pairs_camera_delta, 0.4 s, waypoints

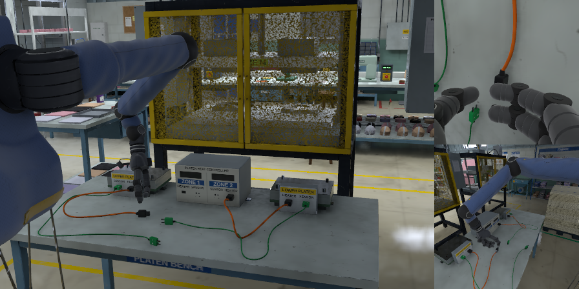R -285 207 1823, 13 97 -20, 4 19 98, 17, tips 0 -52 177, 15 -12 158, -15 -12 158. Base. Camera 700, -3 -97 -24

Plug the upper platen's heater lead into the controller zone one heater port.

position x=-7 y=+49 z=+5 grip=-1 thumb thumb_x=+0 thumb_y=+0 thumb_z=+0 index index_x=+0 index_y=+0 index_z=+0 middle middle_x=+0 middle_y=+0 middle_z=+0 | base forward=+0 left=+0 turn_left=+0.0
